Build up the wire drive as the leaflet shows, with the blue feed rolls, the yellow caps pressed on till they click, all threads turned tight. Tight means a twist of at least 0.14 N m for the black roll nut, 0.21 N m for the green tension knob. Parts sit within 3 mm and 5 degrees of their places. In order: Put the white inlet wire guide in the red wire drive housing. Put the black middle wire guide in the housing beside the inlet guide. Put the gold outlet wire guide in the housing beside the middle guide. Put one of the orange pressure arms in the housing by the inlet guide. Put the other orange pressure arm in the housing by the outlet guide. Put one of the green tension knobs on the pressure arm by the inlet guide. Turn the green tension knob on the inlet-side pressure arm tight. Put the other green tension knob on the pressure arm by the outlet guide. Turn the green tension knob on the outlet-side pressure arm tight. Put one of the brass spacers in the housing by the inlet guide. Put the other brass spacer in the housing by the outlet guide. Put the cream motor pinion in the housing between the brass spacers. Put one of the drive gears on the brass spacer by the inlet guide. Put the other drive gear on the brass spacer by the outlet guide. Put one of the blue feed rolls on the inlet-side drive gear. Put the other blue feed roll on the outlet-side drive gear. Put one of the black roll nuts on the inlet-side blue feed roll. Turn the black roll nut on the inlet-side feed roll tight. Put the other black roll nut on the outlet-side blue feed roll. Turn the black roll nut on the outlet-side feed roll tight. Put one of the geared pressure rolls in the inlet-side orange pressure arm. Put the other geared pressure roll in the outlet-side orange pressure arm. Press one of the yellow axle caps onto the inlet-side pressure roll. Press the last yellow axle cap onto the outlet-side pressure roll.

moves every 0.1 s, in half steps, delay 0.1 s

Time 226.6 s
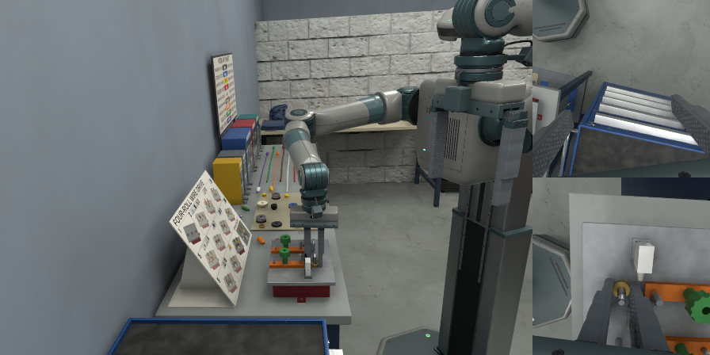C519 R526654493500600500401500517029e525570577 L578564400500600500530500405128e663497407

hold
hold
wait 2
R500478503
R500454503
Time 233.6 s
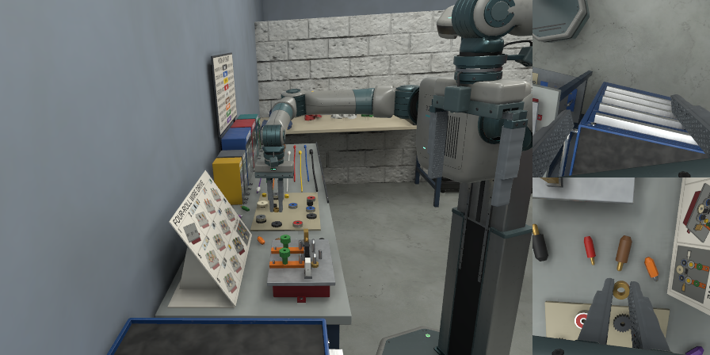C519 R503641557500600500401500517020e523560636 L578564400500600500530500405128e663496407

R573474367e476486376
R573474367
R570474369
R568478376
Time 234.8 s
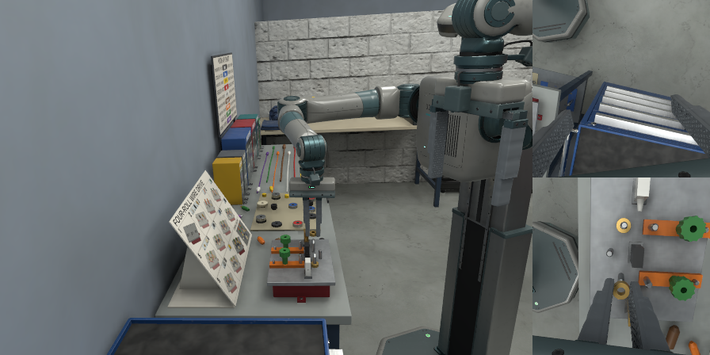C519 R527641513500600500401500517020e520561597 L578564400500600500530500405128e663496407

R503498503
hold
hold
hold
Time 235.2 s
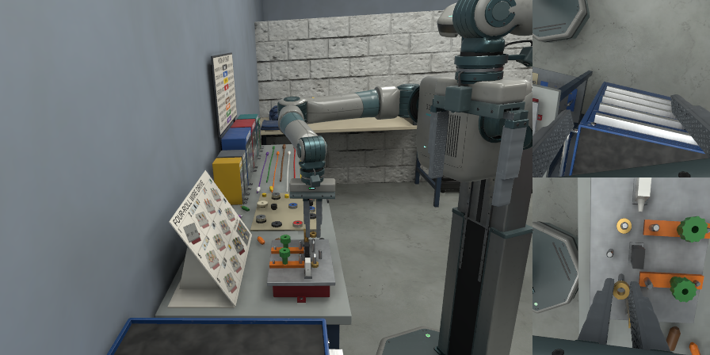C519 R527641513500600500401500516020e520561597 L578564400500600500530500405128e663496407

hold
R501498504
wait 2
R501500504
R503504503
R501510502
R501512502
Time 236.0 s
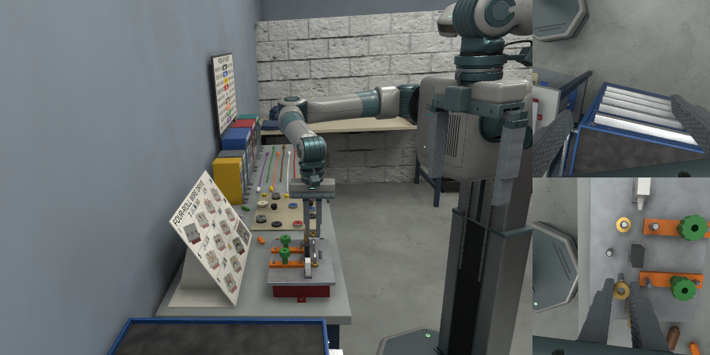C519 R527642513500600500401500516020e520562597 L578564400500600500530500405128e663496407

R501512502
R503512503
R503512503
R503514503
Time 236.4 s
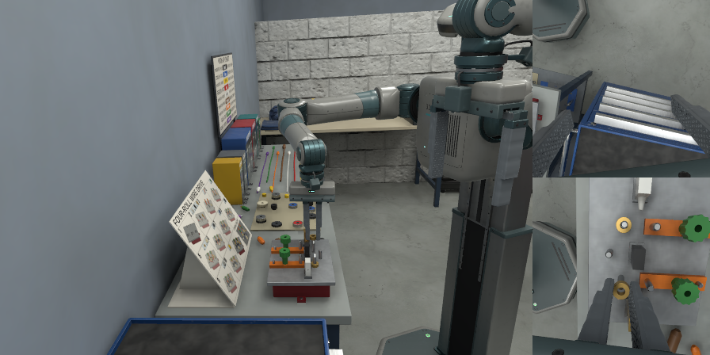C519 R527644513500600500401500516020e520563597 L578564400500600500530500405128e663496407

R501514502
R501512502
R501512502
R501512504
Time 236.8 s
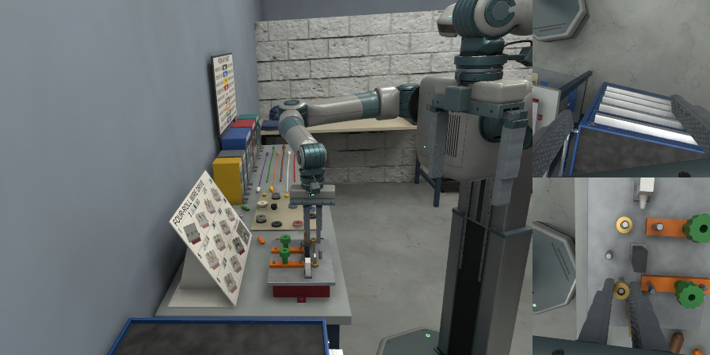C519 R527647513500600500401500516020e520565597 L578564400500600500530500405128e663496407

R501514504
R501512504
R501514504
R503512503
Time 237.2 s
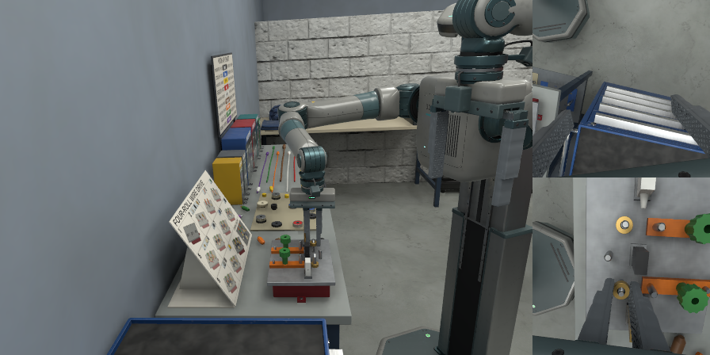C519 R527649513500600500401500516020e521567597 L578564400500600500530500405128e663496407

R503514503
R503512503
R500512503e500504494
R500512503e500502494
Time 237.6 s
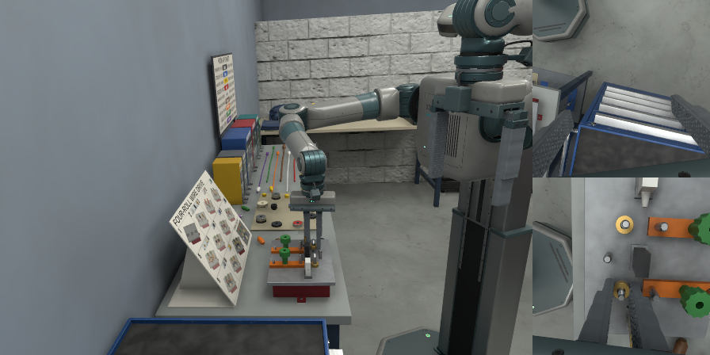C519 R527652513500600500401500516019e521568596 L578564400500600500530500405128e663496407

R500512503
R503512503
hold
hold
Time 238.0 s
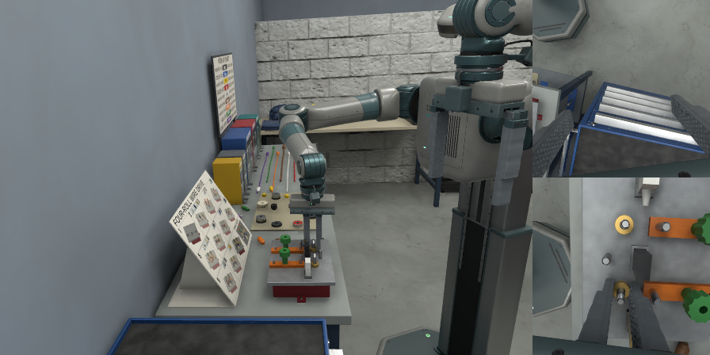C519 R527654513500600500401500516019e521569596 L578564400500600500530500405128e663496407

hold
hold
R500498503500500500511
hold
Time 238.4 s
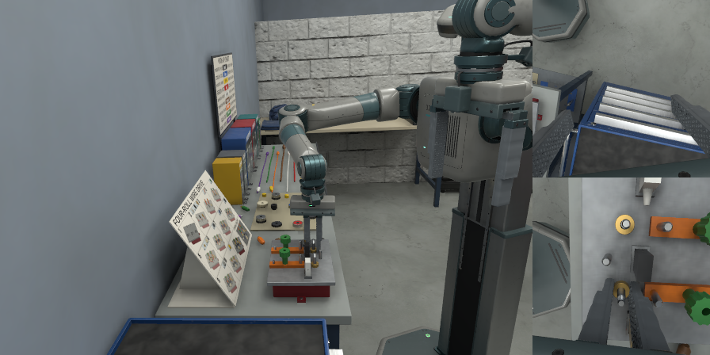C519 R527655513500600500401500516031e521569596 L578564400500600500530500405128e663496407

hold
R503498503
hold
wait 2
R501478502
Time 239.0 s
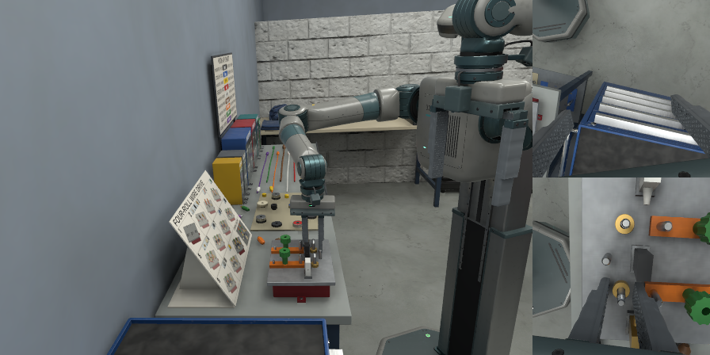C519 R527655513500600500401500516030e521569596 L578564400500600500530500405128e663496407

R501452502
R500414503
R498392513
R488400547
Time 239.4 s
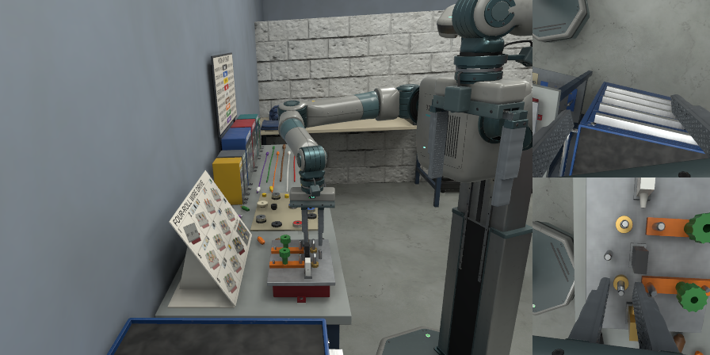C519 R527643513500600500401500517030e520562597 L578564400500600500530500405128e663496407

R476430589
R463468626
R457496644
R455512651e513504639
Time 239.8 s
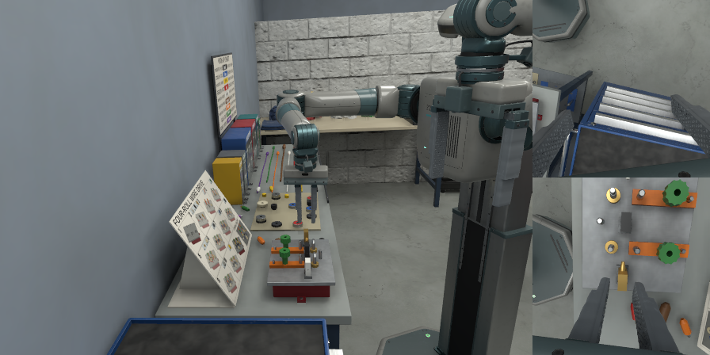C519 R521635531500600500401500516030e520557616 L578564400500600500530500405128e663496407

R457518650502500499529e520506635
R457518650e528504631
R457518650
R455518651
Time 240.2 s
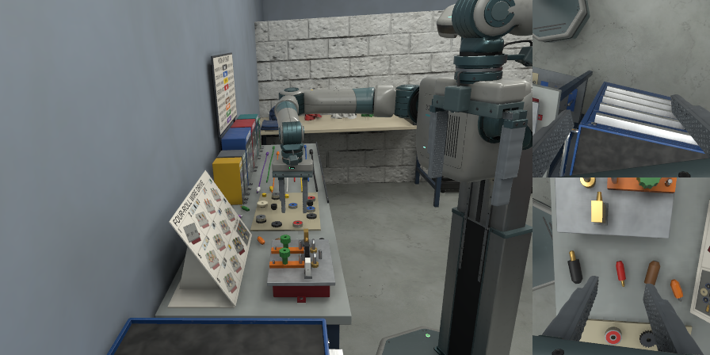C519 R513638556500600500401500516059e524558640 L578564400500600500530500405128e663496407

R455520651500500500500
R455520651
R455518651e557506609
R455518651e557502598
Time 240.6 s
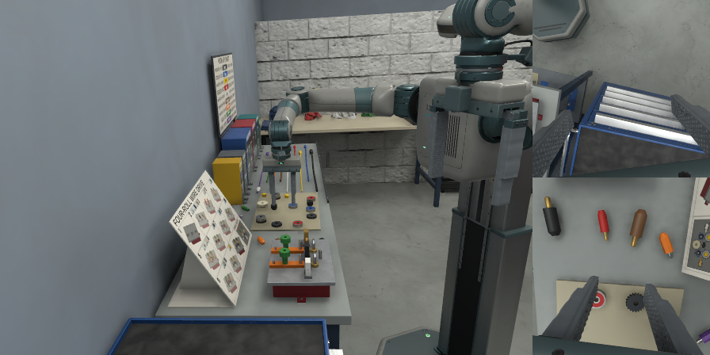C519 R505642581500600499401500516059e534560661 L578564400500600500530500405128e663496407

R454518650
R454518650
R454518650
R455520651
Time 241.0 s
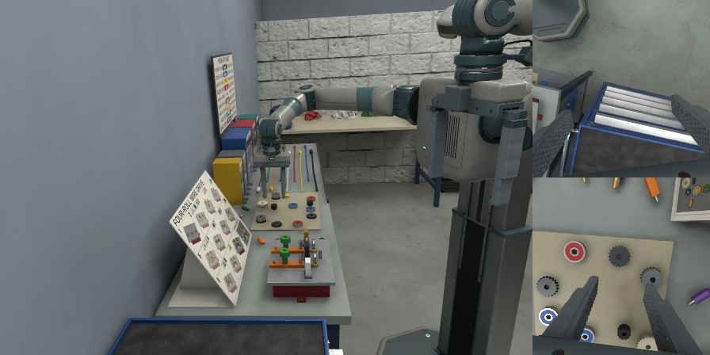C519 R497645607500600499401501516059e544561676 L578564400500600500530500405128e663497407

R457522647
R461526639e543506545
R462532625e534502534
R470536604
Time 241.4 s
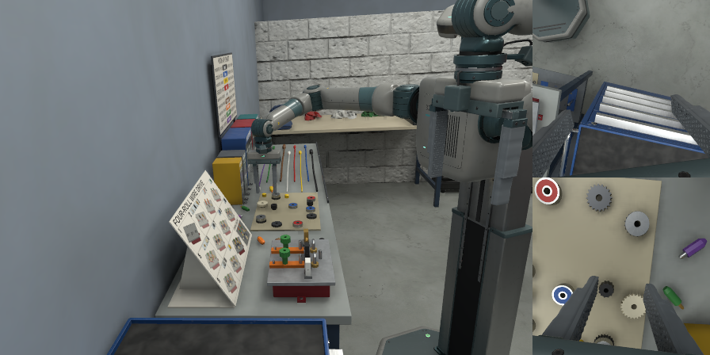C519 R490650630501600499401501516059e553562685 L578563401500600500530500405128e663496407

R476536583
R483528557
R490520540
R497510521
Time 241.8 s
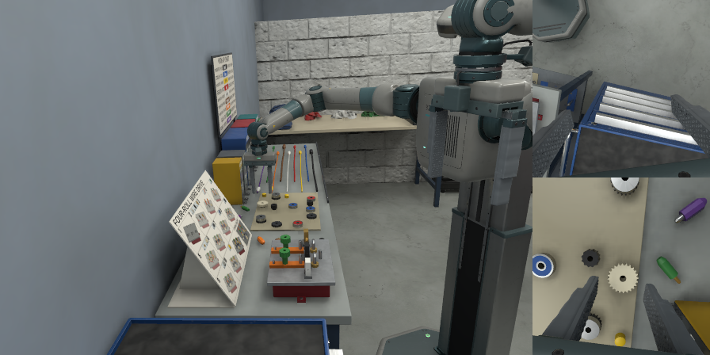C519 R486655642501600500401501516059e555564687 L578564401500600500530500405128e663496407

R501504510
hold
hold
hold
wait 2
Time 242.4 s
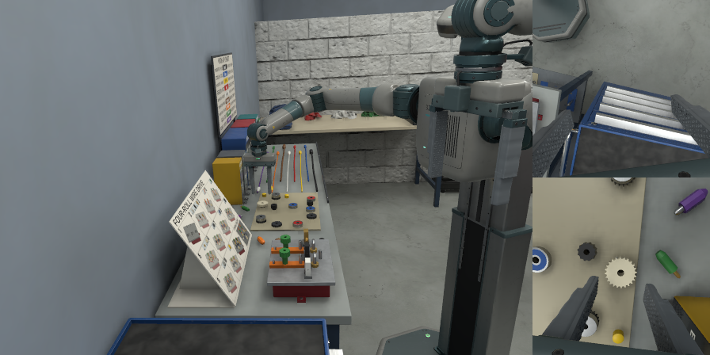C519 R486656644500600500401500516059e555564688 L578564401500600500530500405128e663496407

R502498496
R503498495
hold
hold
hold
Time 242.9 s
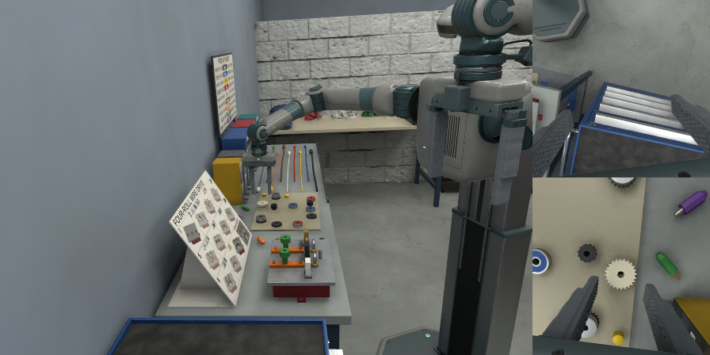C519 R486656643500600500401500516059e555564687 L578564401500600500530500405128e663496407

R503516500
R504536499
R504554499
R503558500
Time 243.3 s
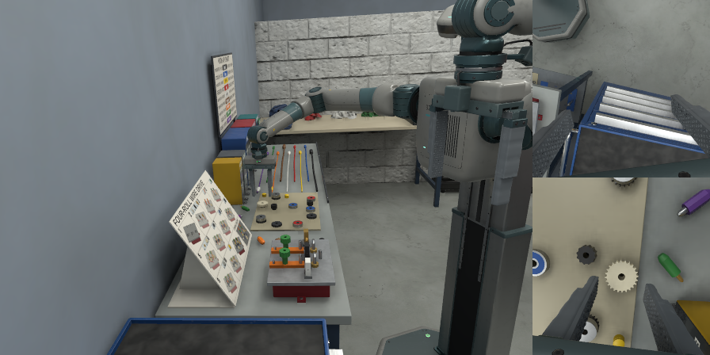C519 R486661643500600500401500516059e554566687 L578564401500600500530500405128e663496407

R503550500
R503538500
hold
R503508500
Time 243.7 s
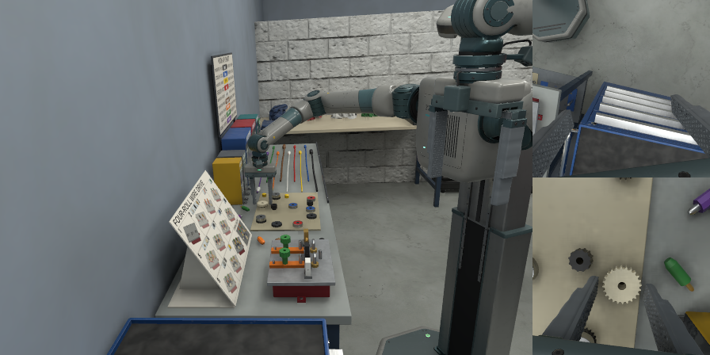C519 R487669643500600500401500516059e553569685 L578564401500600500530500405128e663496407

hold
hold
hold
R501498502500500500460
R501498502500500500460
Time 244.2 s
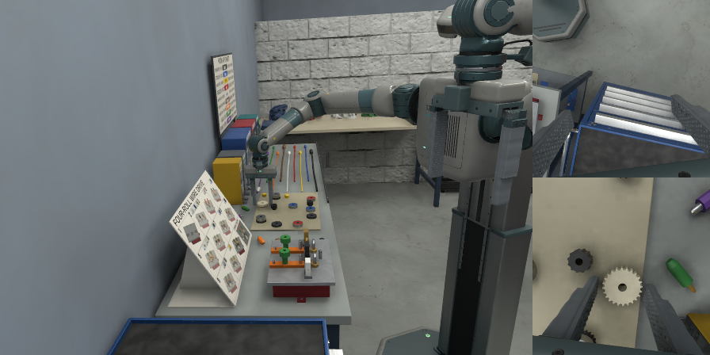C519 R487669643500600500401500516057e553569685 L578564401500600500530500405128e663496407

R503498500500500500460
R502498499500500500490
R502498499500500500490
R503498500500500500490
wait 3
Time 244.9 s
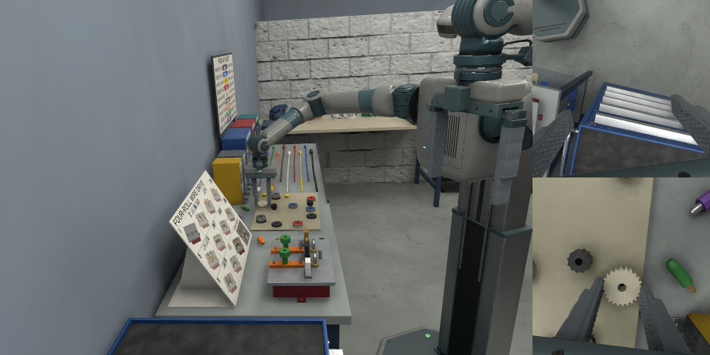C519 R487669643500600500401500516045e553569685 L578564401500600500530500405128e663496407

hold
R501474502
R502448499
R502408496
R505386488
R518384456500506500500e500460503
